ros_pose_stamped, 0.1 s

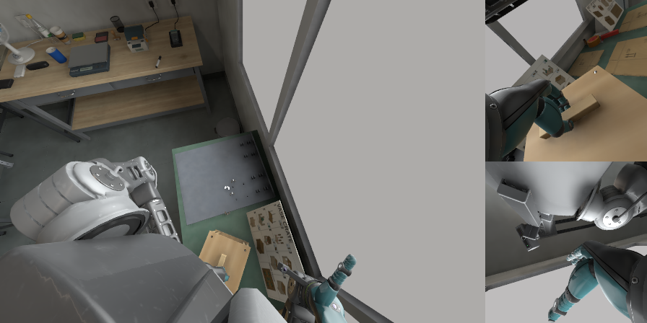R 255 -161 706, 67 20 72, -68 -23 70, 96, tips 15 -12 123, 21 106 124, 4 106 125, -13 107 122. L -8 -19 226, 1 -1 -100, -43 90 -2, 16, tips 15 -32 123, 23 -63 125, 7 -64 125, -10 -43 56. Base. Head 45 69. Camera 200 39 1013, 26 26 -93, 71 -71 0
right_pose: {position: {x: 0.2547, y: -0.1613, z: 0.7064}, orientation: {x: 0.227, y: 0.300, z: 0.752, w: 0.542}}
right_gripper: {position: 0.0960}
right_thumb: {thumb_x: 0.0149, thumb_y: -0.0121, thumb_z: 0.1230}
right_index: {index_x: 0.0211, index_y: 0.1057, index_z: 0.1242}
right_middle: {middle_x: 0.0039, middle_y: 0.1064, middle_z: 0.1253}
right_ring: {ring_x: -0.0125, ring_y: 0.1068, ring_z: 0.1216}
left_pose: {position: {x: -0.0076, y: -0.0186, z: 0.2255}, orientation: {x: -0.221, y: 0.975, z: -0.007, w: 0.005}}
left_gripper: {position: 0.0162}
left_thumb: {thumb_x: 0.0145, thumb_y: -0.0323, thumb_z: 0.1234}
left_index: {index_x: 0.0228, index_y: -0.0633, index_z: 0.1245}
left_middle: {middle_x: 0.0071, middle_y: -0.0636, middle_z: 0.1248}
left_ring: {ring_x: -0.0100, ring_y: -0.0429, ring_z: 0.0556}
base: {forward: 0.0000, left: 0.0000, turn_left: 0.000}
head: {pan: 0.784, tilt: 1.200}

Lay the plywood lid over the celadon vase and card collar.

right_thumb: {thumb_x: 0.0149, thumb_y: -0.0120, thumb_z: 0.1231}
right_index: {index_x: 0.0211, index_y: 0.1056, index_z: 0.1242}
right_middle: {middle_x: 0.0039, middle_y: 0.1063, middle_z: 0.1253}
right_ring: {ring_x: -0.0126, ring_y: 0.1067, ring_z: 0.1216}
left_pose: {position: {x: -0.0077, y: -0.0187, z: 0.2176}, orientation: {x: -0.221, y: 0.975, z: -0.008, w: 0.005}}
left_gripper: {position: 0.0008}
left_thumb: {thumb_x: 0.0168, thumb_y: -0.0583, thumb_z: 0.1125}
left_index: {index_x: 0.0219, index_y: -0.0496, index_z: 0.1196}
left_middle: {middle_x: 0.0053, middle_y: -0.0499, middle_z: 0.1187}
left_ring: {ring_x: -0.0100, ring_y: -0.0424, ring_z: 0.0560}
head: {pan: 0.782, tilt: 1.200}
